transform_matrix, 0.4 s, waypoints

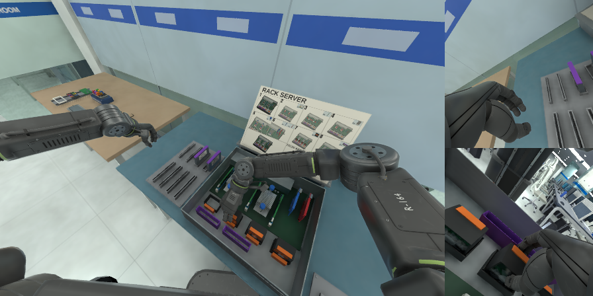R 347 -13 54, 1 -1 -100, -86 52 -2, 31, tips 12 17 104, 20 61 105, 7 61 104, -8 27 56, -17 33 46. L 543 331 216, 0 0 -100, -100 0 0, 18, tips 13 -24 104, 20 -54 105, 6 -55 105, -8 -34 56, -18 -33 50. Base. Camera 130 9 635, 69 5 -72, 8 -100 0
right matrix: -0.518 -0.855 0.013 0.347 -0.855 0.518 -0.012 -0.013 0.004 -0.017 -1.000 0.054; gripper: 0.031; thumb: 0.012 0.017 0.104; index: 0.020 0.061 0.105; middle: 0.007 0.061 0.104; ring: -0.008 0.027 0.056; little: -0.017 0.033 0.046
left matrix: 0.000 -1.000 0.003 0.543 -1.000 0.000 -0.002 0.331 0.002 -0.003 -1.000 0.216; gripper: 0.018; thumb: 0.013 -0.024 0.104; index: 0.020 -0.054 0.105; middle: 0.006 -0.055 0.105; ring: -0.008 -0.034 0.056; little: -0.018 -0.033 0.050
base: 0.000 0.000 0.000

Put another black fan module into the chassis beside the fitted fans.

right matrix: -0.517 -0.856 0.008 0.347 -0.856 0.516 -0.015 -0.014 0.009 -0.015 -1.000 0.050; gripper: 0.016; thumb: 0.014 0.039 0.097; index: 0.019 0.049 0.102; middle: 0.006 0.051 0.101
left matrix: 0.000 -1.000 0.001 0.545 -1.000 0.000 -0.002 0.331 0.002 -0.001 -1.000 0.215; thumb: 0.013 -0.025 0.104; index: 0.020 -0.055 0.106; ring: -0.009 -0.033 0.056
